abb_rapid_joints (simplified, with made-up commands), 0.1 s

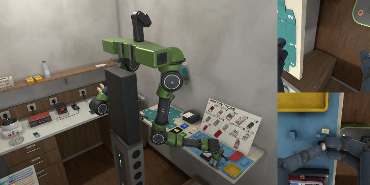R joints 40 -17 100 37 -56 119, 359 -379 904, 5 0 -100, -99 -12 -5, 5, tips 0 -11 129, 12 11 131, -12 11 131. L joints 8 -56 137 0 -94 0, 159 232 1010, 45 6 -89, -88 -13 -45, 126, tips 0 75 145, 12 -74 147, -12 -74 147. Torso joints 831. Base. Camera -588 -930 1931, 49 77 -41, 83 -56 -6
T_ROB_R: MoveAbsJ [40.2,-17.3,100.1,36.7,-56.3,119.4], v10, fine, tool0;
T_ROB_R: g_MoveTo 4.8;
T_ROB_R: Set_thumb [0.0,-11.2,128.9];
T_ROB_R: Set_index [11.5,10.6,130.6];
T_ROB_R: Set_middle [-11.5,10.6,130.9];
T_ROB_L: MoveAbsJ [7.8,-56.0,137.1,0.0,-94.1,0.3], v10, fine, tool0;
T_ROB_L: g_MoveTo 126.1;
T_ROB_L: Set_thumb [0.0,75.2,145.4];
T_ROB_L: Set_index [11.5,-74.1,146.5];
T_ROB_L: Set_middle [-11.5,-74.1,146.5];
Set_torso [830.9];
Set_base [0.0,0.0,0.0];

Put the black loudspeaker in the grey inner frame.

T_ROB_R: MoveAbsJ [40.2,-17.5,101.3,36.3,-57.1,120.1], v50, fine, tool0;
T_ROB_R: g_MoveTo 0.0;
T_ROB_R: Set_thumb [0.0,-9.1,127.4];
T_ROB_R: Set_index [11.5,9.1,129.4];
T_ROB_R: Set_middle [-11.5,8.3,129.9];
T_ROB_L: MoveAbsJ [7.6,-56.0,137.1,0.0,-94.1,0.5], v10, fine, tool0;
